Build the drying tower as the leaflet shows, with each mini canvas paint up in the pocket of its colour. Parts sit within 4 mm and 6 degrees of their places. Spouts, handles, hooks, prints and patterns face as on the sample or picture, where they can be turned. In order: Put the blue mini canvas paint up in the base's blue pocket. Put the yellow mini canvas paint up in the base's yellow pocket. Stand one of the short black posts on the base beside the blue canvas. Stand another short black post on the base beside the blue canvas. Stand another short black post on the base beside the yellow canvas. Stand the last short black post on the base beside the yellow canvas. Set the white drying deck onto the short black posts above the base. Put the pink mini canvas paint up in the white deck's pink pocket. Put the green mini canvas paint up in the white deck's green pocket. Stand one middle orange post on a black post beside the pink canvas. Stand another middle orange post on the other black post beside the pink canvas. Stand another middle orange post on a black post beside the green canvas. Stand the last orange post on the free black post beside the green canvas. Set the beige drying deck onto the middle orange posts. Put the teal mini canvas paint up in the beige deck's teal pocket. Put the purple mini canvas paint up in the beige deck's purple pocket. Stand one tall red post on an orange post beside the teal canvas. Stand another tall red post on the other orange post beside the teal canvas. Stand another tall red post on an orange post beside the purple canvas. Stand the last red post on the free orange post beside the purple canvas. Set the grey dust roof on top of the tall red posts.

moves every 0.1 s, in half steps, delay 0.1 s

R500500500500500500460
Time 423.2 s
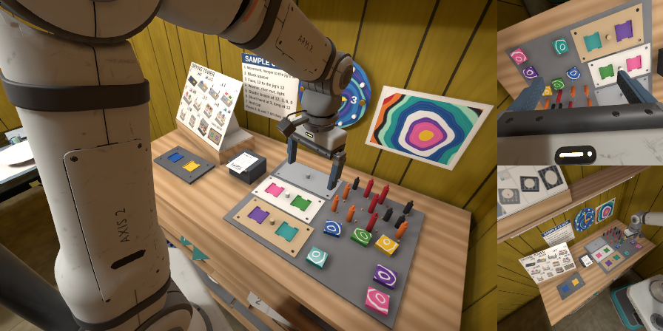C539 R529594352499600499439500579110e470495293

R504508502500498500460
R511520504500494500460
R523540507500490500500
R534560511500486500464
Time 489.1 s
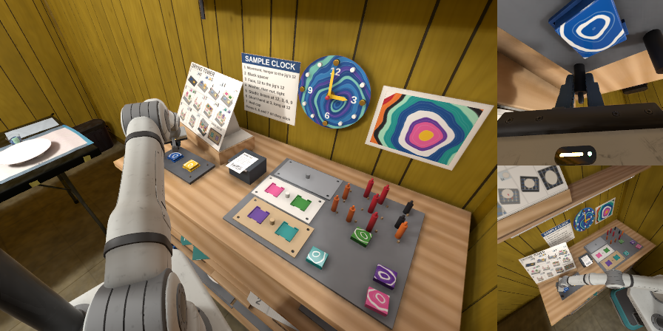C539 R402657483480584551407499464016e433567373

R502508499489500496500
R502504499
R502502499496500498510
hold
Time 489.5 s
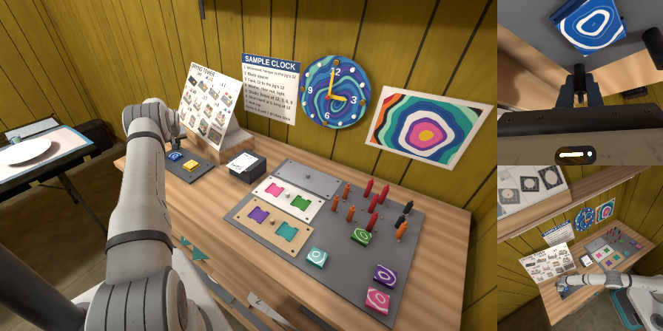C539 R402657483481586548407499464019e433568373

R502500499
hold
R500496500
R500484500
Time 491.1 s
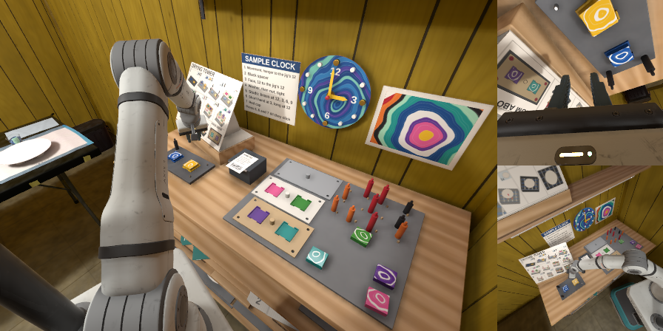C539 R437636456484590541406499466030e451529356

R589498429493504498500
R589498429493502498500
R589500432492502496500
R590500434492502496500
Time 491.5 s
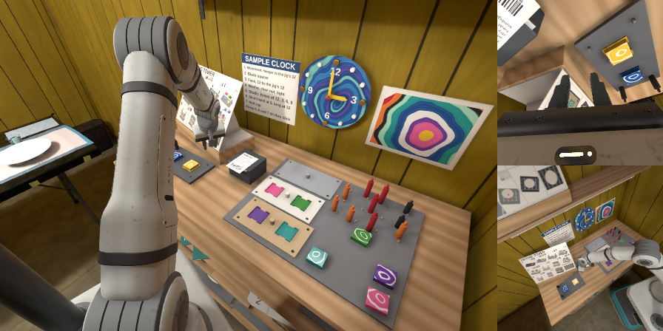C539 R456635441487592537405499468030e460521348

R590500434492502496500
R593498434493502498500
R592498435492502499500
R594498438490504497500
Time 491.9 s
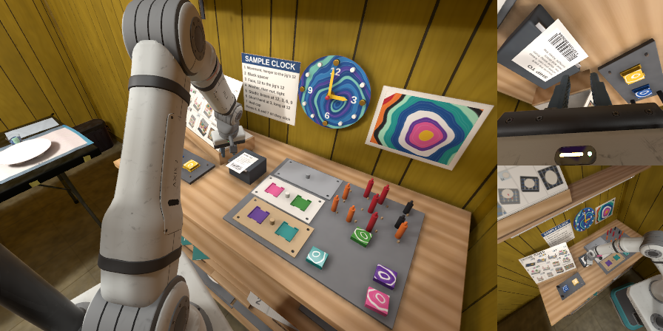C539 R476635427488594532405499469030e469516341

R595500440492504496500
R595500440492502496500
R595500440492502496500
R595498443493502498500
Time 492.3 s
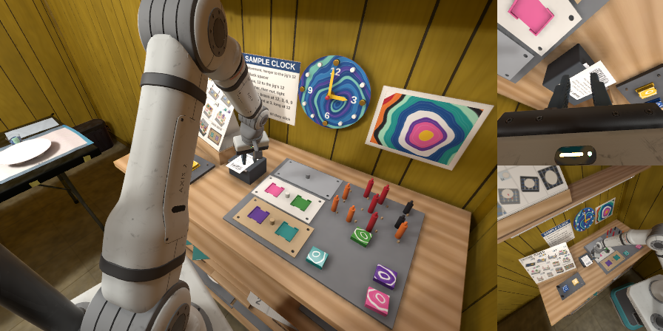C539 R496634414491596527404499471030e477514336

R597498446493504498500
R600498446492504496500
R600498446492502496500
R599498447493502498500
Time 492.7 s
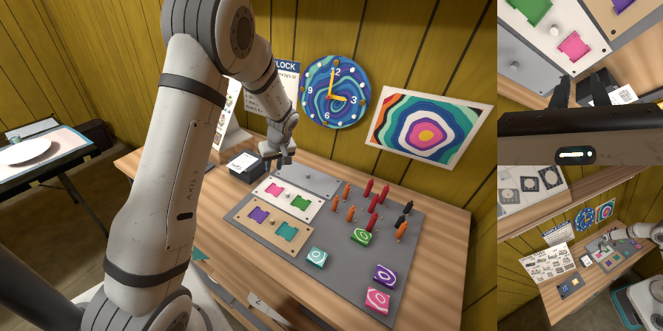C539 R517634403493597522404499473030e487514331

R601498451493502498500
R601498453492502496500
R601500453492504496500
R601500453493504498500
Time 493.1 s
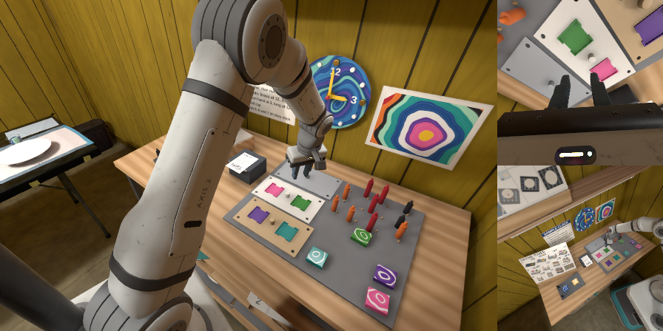C539 R539634393495598517403499475030e496516327

R602498455493502498500
R603498456492502496500
R605498458492502496500
R605500458493504498500
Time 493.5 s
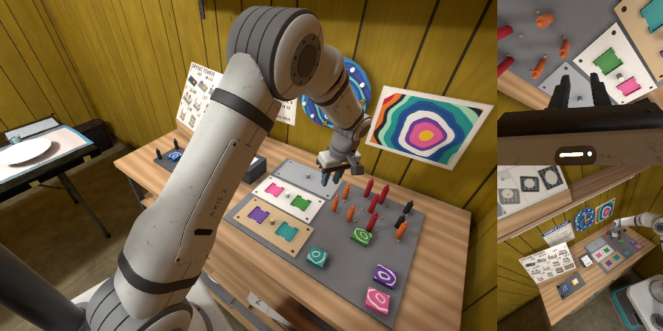C539 R561633383496599512403499477030e507521325

R605502458493504498500
R603504459493502498500
R603504459493502498500
R602508458492502496500
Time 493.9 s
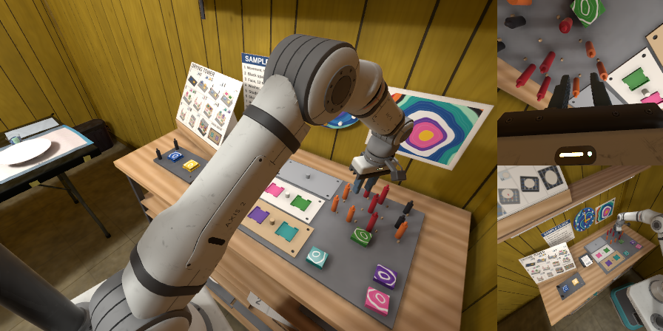C539 R584634374497600507402499479030e519530323

R600512459492502496500
R591518464493502498500
R581524467494502499500
R561528474494502499500
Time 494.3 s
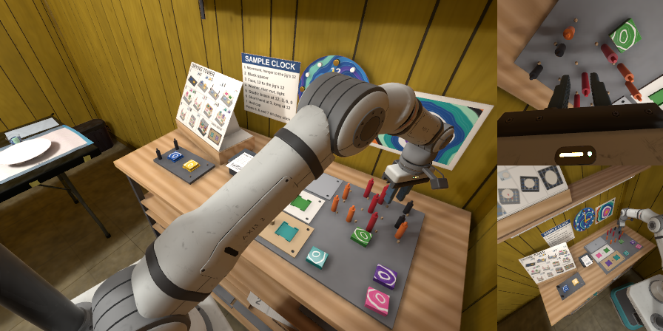C539 R603638366498600502402499480030e530543322

R542528482496502498500
R523524490
R509516495
R503508500499500498500
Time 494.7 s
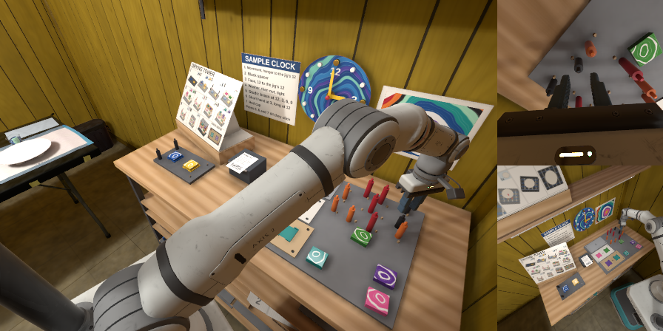C539 R610643364499600500402499481030e534550322

R500504500
hold
hold
hold
hold
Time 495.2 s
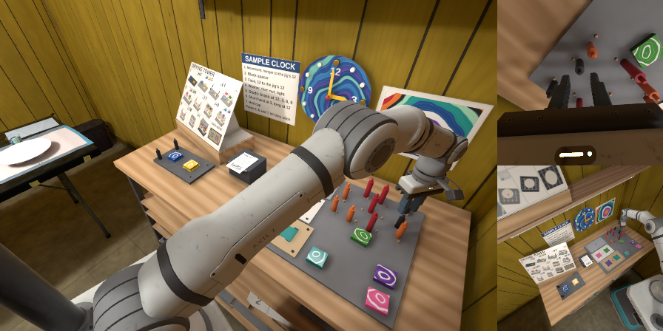C539 R610644364499600500402499481030e534550322

R501516502
R501534502500502500500
R501548502
R500550500
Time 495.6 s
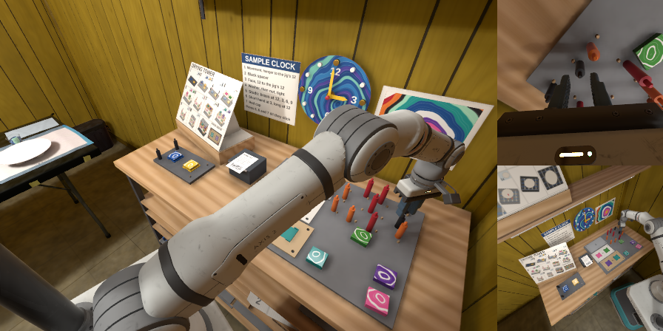C539 R610650364499600500402499482030e536553323

R499544498
R500536500
R500524500
R500514500
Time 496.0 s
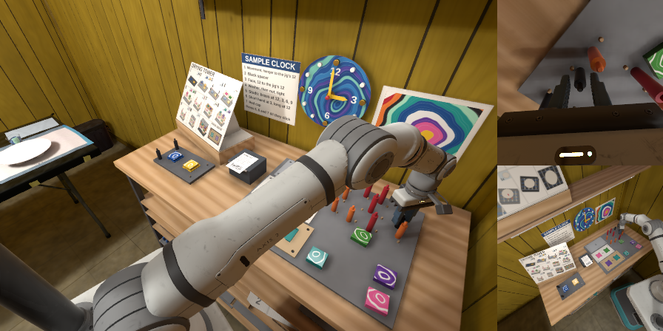C539 R610658364499600500402499482030e537558324

hold
hold
R500500500500500500470
hold
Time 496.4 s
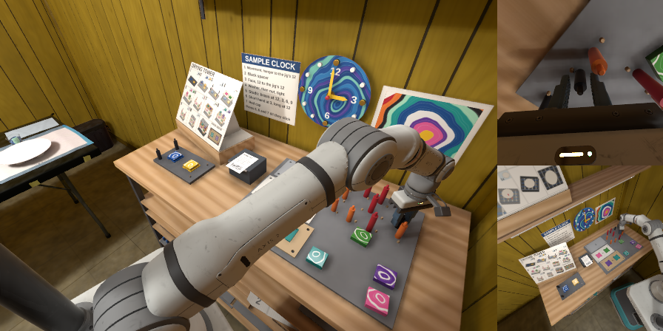C539 R610658364499600500402499482030e537558324

hold
hold
hold
hold
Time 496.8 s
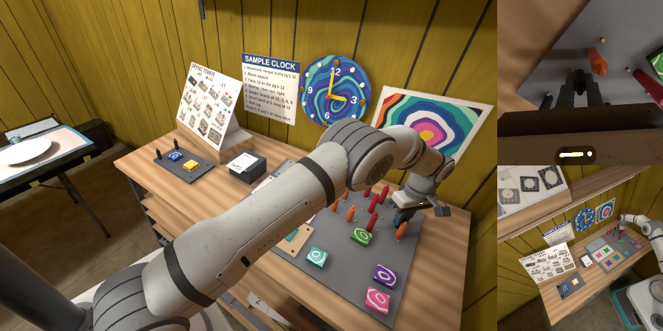C539 R610659364499600500402499482016e537558324

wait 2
R499482498
R496462501
R482438506
R464426513
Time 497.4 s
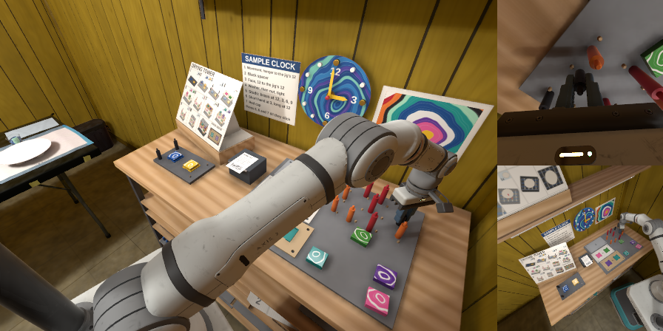C539 R608651365500600500402500482016e535553323

R438428521
R418440529
R405452535
R400462535
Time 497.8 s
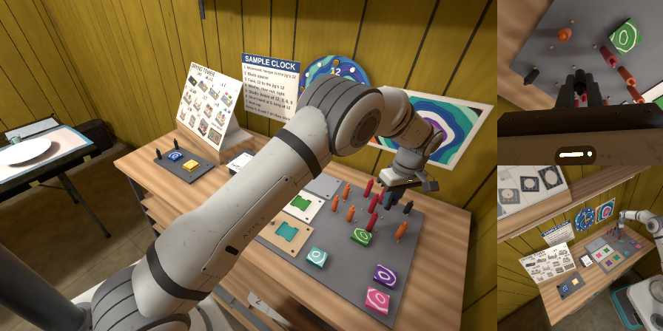C539 R592638370500600500402500482016e524537324

R397472538
R396478539
R396482539
R396484536
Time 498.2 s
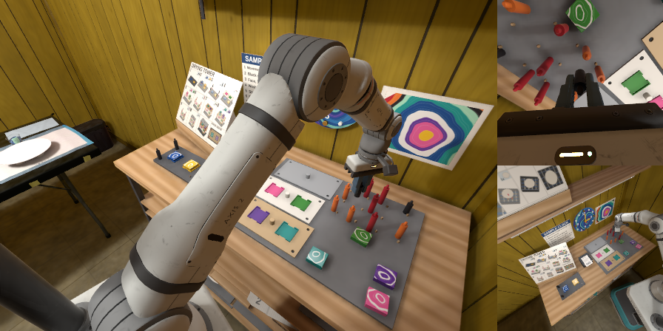C539 R570633379500600499402500482016e511525327

R395486538
R396490539
R396492539
R395492538
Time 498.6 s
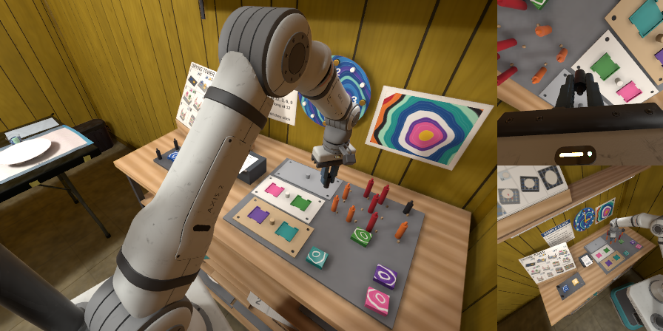C539 R548631387500600499402500482016e499518329

R393494539
R393494539
R396496539501498502500
R396494539
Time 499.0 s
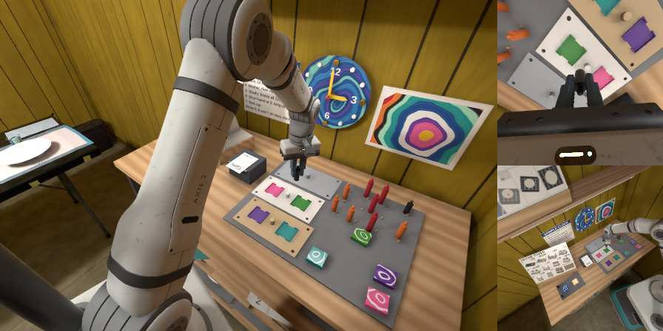C539 R525630395500600500402500481016e487514332

R395496538
R393494539
R393496539
R395496538
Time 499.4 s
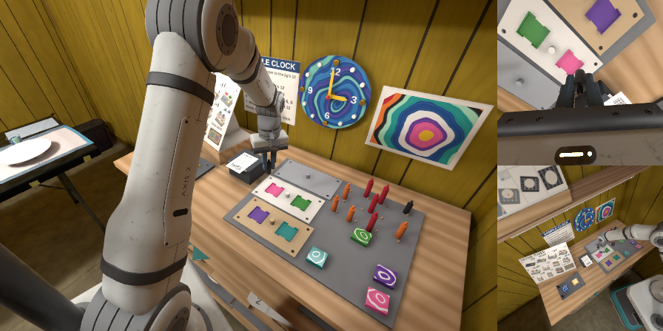C539 R503629403500600500402500481016e477513334

R395496538
R396496539
R394498540
R393500539
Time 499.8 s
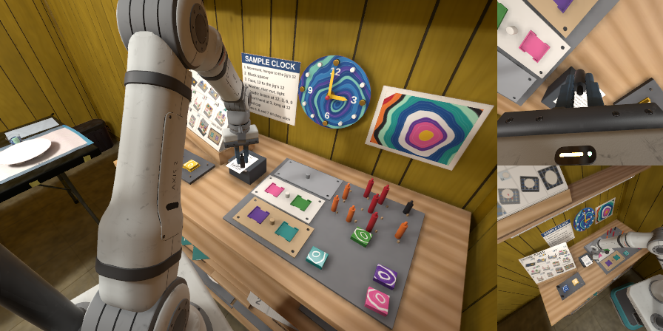C539 R480628411500600499402500481016e466513338

R395502538
R395504538
R395510538
R395514538
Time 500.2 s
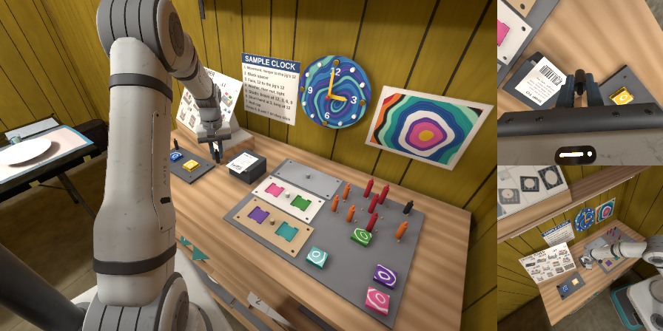C539 R457629419500600499402500481016e456517344

R397518538
R400524538
R411534532
R427544527
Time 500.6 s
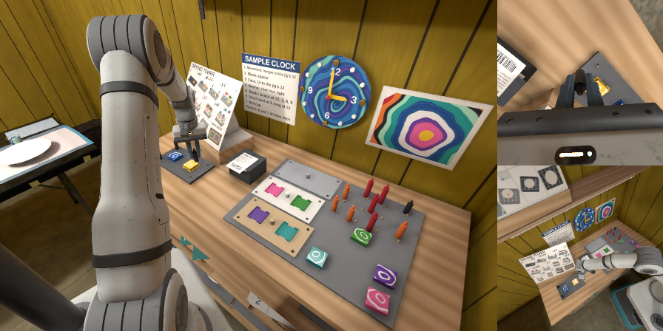C539 R436635427500600499402500481016e446524351

R452548517
R475546510
R490534503
R498520501
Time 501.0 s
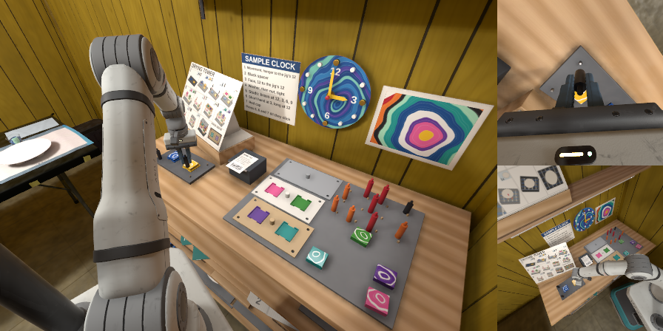C539 R429644430500600500402500481016e442530356

R502510499
hold
R500502500
hold
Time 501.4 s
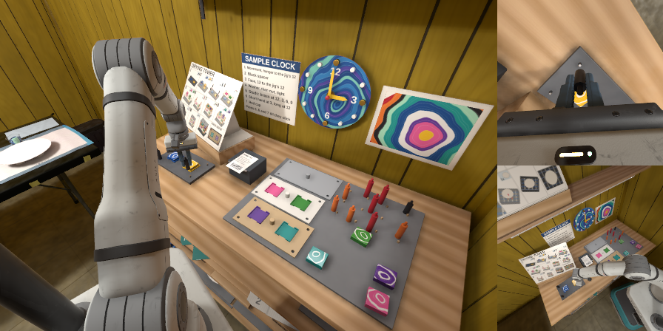C539 R429646429500600500402500481016e442531356

hold
hold
R500508500
R500518500497500500500
R500526500
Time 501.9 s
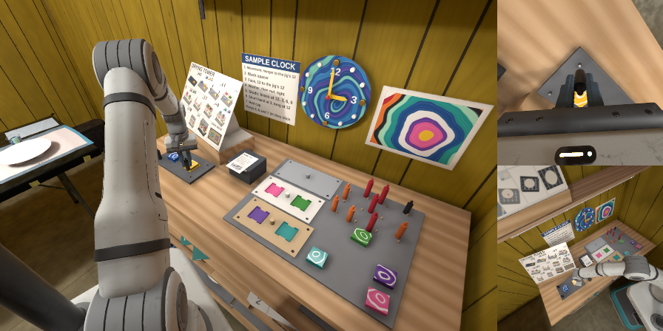C539 R429648429500600499402500481016e442532357

R500528500
R500526497
R500520497
R500514500
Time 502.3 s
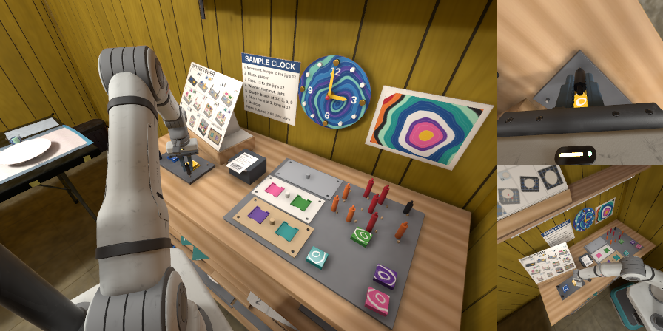C539 R429653429500600498402500481016e441535359

R500512500
R500510500
R500510500
R500510500
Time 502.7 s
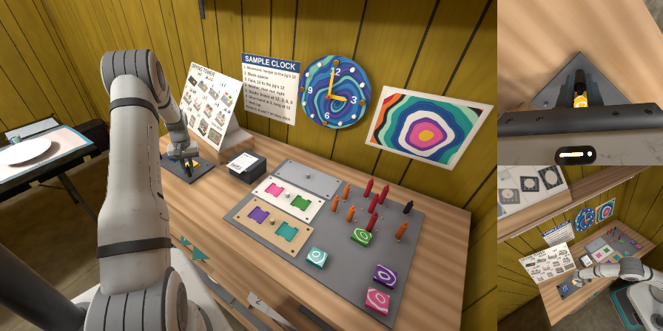C539 R429655429500600498402500481016e441536360

R500512500
R500516500
R500518500
R500522500
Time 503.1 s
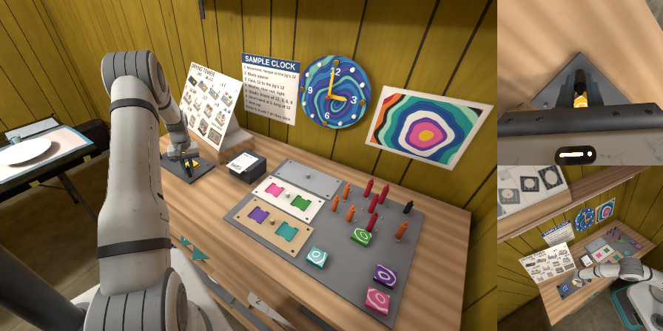C539 R429656429500600499402500481016e441537361

R500524500
R500524500
R500528500
R500532500
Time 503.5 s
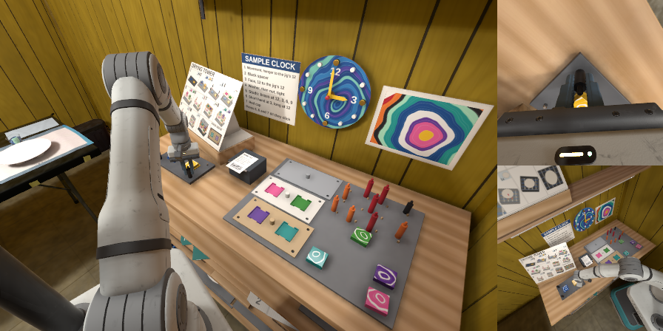C539 R429657429500600499402500481016e441538361

R500536500
R500540500
R500542500
hold
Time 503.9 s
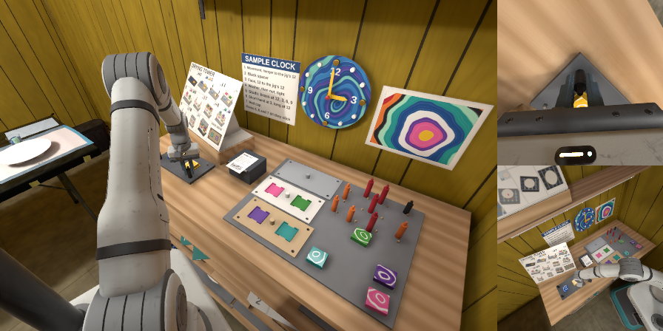C539 R429657429500600499402500481016e441538361

hold
R500530500
R500518500
R500510500
R500502500
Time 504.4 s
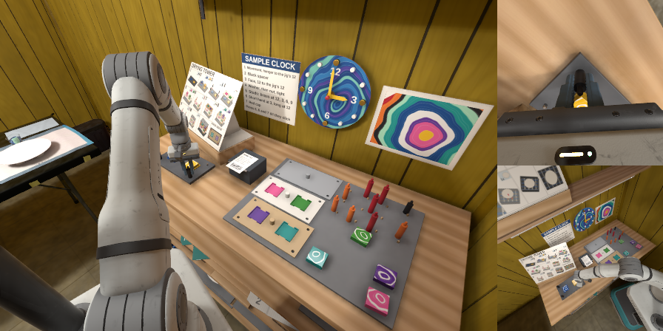C539 R429657429500600499402500481016e441537361

R500498500
R500498500500500500510
R500496500
hold
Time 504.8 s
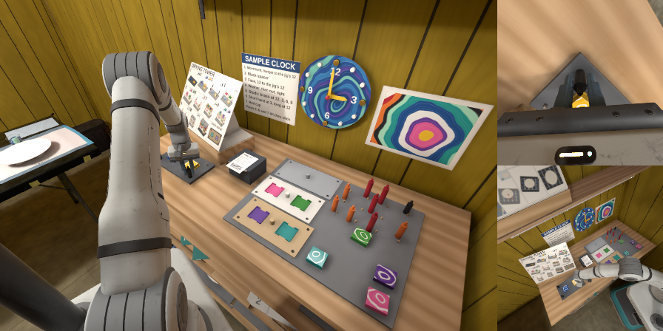C539 R429657429500600499402500481026e441537361

hold
R500498500
R499484498
R499466498
R500440500
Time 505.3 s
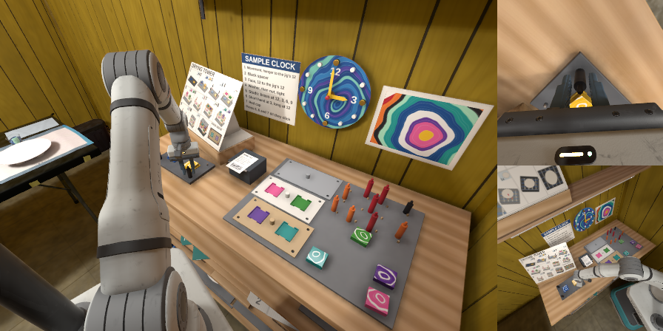C539 R429654429500600499402500481026e441535359

R508424497500500500505
R540430489500502500500
R576448480500506500500
R598468476500512500500
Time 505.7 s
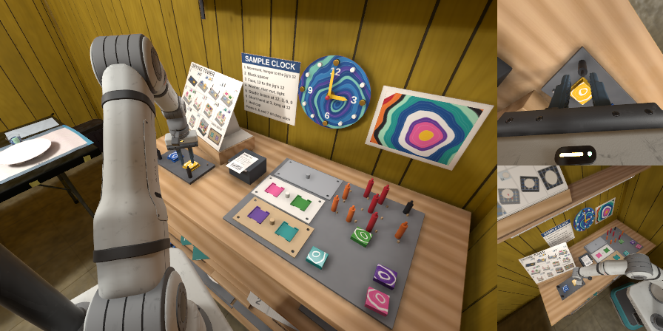C539 R435640428500600499402500482031e446526353

R604482474503516500500
R604488471503516500500
R606490470503516500500
R607492471502516499500
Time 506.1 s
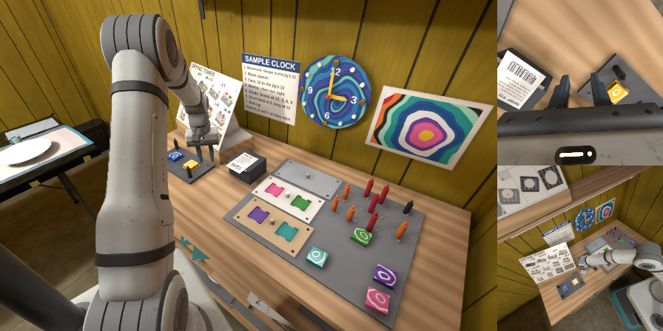C539 R457636422499600501400499493031e458520347

R606494472502518499500
R606496472502518499500
R606496472502516499500
R607496474504516499500
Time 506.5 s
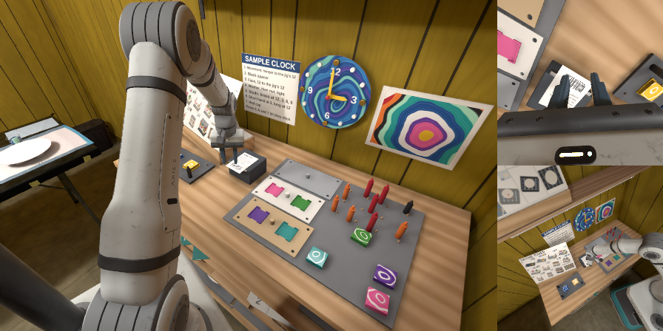C539 R480635416500600502400500506031e468517343

R606496472504518499500
R606498470502518499500
R607498471502516499500
R607500474503516498500
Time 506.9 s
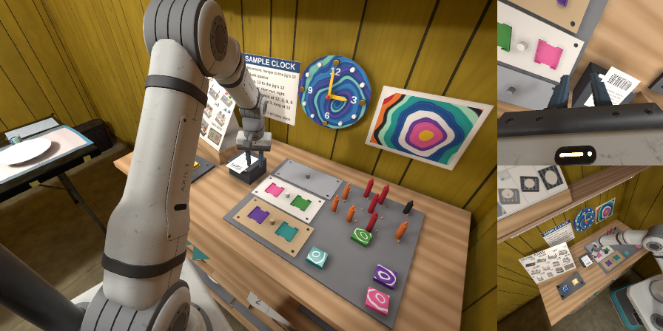C539 R502634410500600505402499519031e479517339

R606498472503516498500
R606498472503516498500
R607498471502518499500
R607498471502518499500
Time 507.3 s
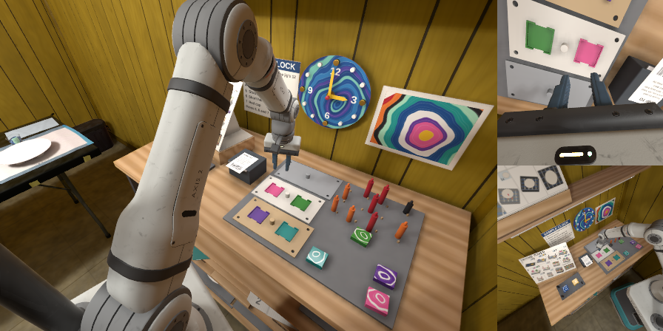C539 R525634405502600507405500530031e489519336

R607498471503516498500
R604498471503516498500
R606496472503518498500
R607498471503518498500
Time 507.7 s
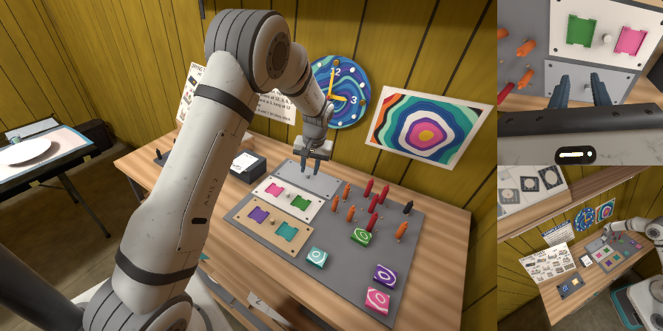C539 R548633399503600509409499542031e500522333

R607500471502516499500
R606500470502516499500
R606500472503516498500
R606500472502516496500
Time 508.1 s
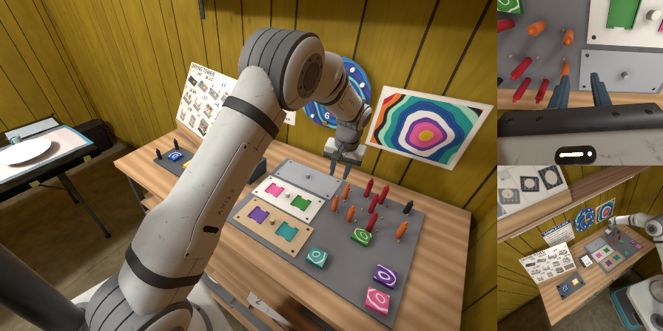C539 R571634393505599510415499553031e512529331

R607502471502518496500
R607506471503518498500
R606508470503516498500
R604510471503516498500
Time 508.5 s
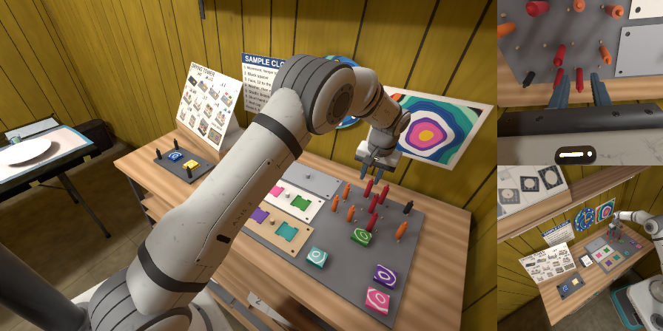C539 R594634387508599511423499563031e523539328

R603512472502516496500
R595518475502516496500
R582522478502514499500
R563524483502512499500
